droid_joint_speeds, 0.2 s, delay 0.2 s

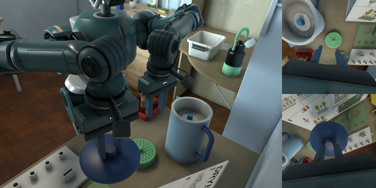R joints 121 40 -107 63 -70 104 -154, 543 -327 1022, 0 1 -100, -8 -100 -1, 26. L joints 117 -9 -101 60 120 -91 67, 458 -109 967, 1 0 -100, 0 -100 0, 43. Torso joints 253. Base. Camera 813 -493 1387, -61 55 -58, 64 76 5

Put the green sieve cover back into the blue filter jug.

[0.00, 0.01, 0.00, 0.02, 0.00, -0.01, 0.01, 1.00, -0.34, -0.11, -0.22, 0.14, -0.22, 0.39, 0.18, 0.61, 0.005, 0.000, 0.000, 0.00]
